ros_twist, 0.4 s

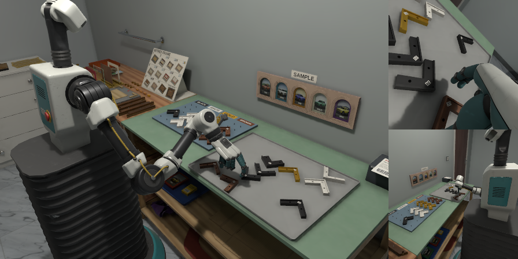R 393 -490 59, 1 -4 -100, 13 -99 4, 83, tips 15 -2 125, 24 96 126, 6 96 125, -10 40 66, -21 39 59. Base. Camera -324 -1116 754, 57 67 -47, 74 -67 -6

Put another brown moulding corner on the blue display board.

twist: {linear: {x: -0.027, y: 0.016, z: -0.018}, angular: {x: -0.01, y: -0.01, z: 0.04}}
gripper: {position: 0.083}
thumb: {thumb_x: 0.000, thumb_y: 0.000, thumb_z: 0.000}
index: {index_x: 0.000, index_y: 0.000, index_z: 0.000}
middle: {middle_x: 0.000, middle_y: 0.000, middle_z: 0.000}
ring: {ring_x: 0.000, ring_y: 0.000, ring_z: 0.000}
little: {little_x: 0.000, little_y: 0.000, little_z: 0.000}
cmd_vel: {linear: {x: 0.000, y: 0.000}, angular: {z: 0.000}}
